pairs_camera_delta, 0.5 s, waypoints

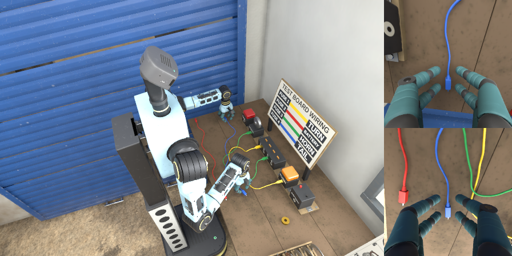R 254 303 1191, 17 68 71, 85 -46 24, 26, tips 18 -21 131, 19 21 131, -19 21 131, -19 -21 131. L 237 -69 1560, 16 68 71, -91 38 -15, 26, tips 19 21 131, 19 -21 131, -19 -22 131, -19 21 131. Base. Camera 1922, -14 -69 -71

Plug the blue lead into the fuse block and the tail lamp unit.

R: position x=+4 y=+15 z=+15 rotation rx=-0.7 ry=-1.2 rz=+1.5 grip=+1 thumb thumb_x=+0 thumb_y=+0 thumb_z=+0 index index_x=+0 index_y=+0 index_z=+0 middle middle_x=+0 middle_y=+0 middle_z=+0 ring ring_x=+0 ring_y=+0 ring_z=+0 | L: position x=+3 y=+14 z=+16 rotation rx=-0.7 ry=-1.1 rz=+1.0 grip=+1 index index_x=+0 index_y=+0 index_z=+0 middle middle_x=+0 middle_y=+0 middle_z=+0 ring ring_x=+0 ring_y=+0 ring_z=+0 | base forward=+0 left=+0 turn_left=+0.0
